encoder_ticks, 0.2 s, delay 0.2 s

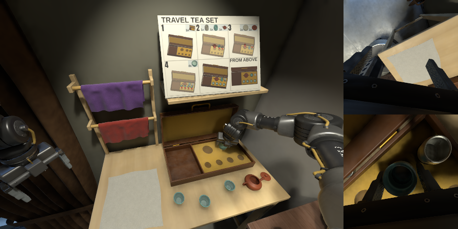R joints 79 53 -102 84 -57 -23 147, 595 -481 48, 33 -18 -93, -49 -87 0, 62. L joints 127 44 -126 123 -69 17 -147, 448 317 261, 0 0 -100, 75 -66 0, 110. Torso joints 789. Base. Head -14 35. Camera 136 -22 681, 79 -20 -58, -25 -97 0
2952,2652,888,2999,1399,1790,3717,62,3496,2543,612,3447,1267,2241,374,110,789,0,0,2048,1886,2451

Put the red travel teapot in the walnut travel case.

2964,2663,894,3031,1376,1783,3736,68,3496,2544,612,3448,1267,2241,375,110,789,0,0,2048,1886,2451
